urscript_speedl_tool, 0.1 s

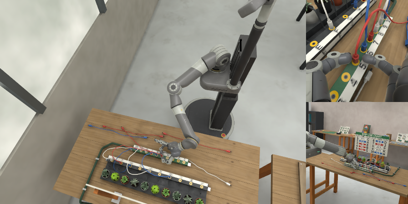R -78 1487 393, -82 55 -19, -22 0 98, 22, tips 0 -23 158, 30 120 161, 0 22 160, -30 122 159. Base. Camera 1547, -8 86 50, 100 9 0

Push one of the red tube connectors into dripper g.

speedl(in_tool([-0.007, 0.005, 0.006, -0.33, -0.52, 0.25]), a=5)
rq_move(235)
set_thumb([0.000, 0.000, 0.000])
set_index([0.000, 0.000, 0.000])
set_middle([0.000, 0.000, 0.000])
set_ring([0.000, 0.000, 0.000])
set_base([0.000, 0.000, 0.00])
